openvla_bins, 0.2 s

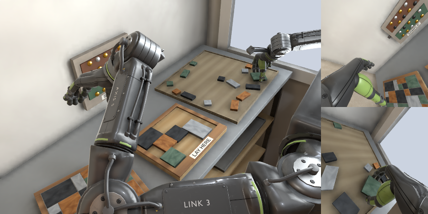R 430 -142 1213, 5 78 63, -3 -63 78, 54, tips 15 11 124, 24 80 125, 6 80 125, -9 40 63, -20 39 57. L -162 7 687, -24 84 48, 80 45 -40, 96, tips 15 12 123, 21 -106 124, 4 -106 125, -13 -107 122, -28 -104 102. Base. Camera 701, -5 -78 -63

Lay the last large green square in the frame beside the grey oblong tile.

120 120 116 130 122 123 104 127 129 128 128 127 128 128 127 128 128 128 127 128 128 127 128 128 128 128 128 128 255 128 128 128 128 128 128 128 128 128 128 128 128 128 128 128 128 128 128
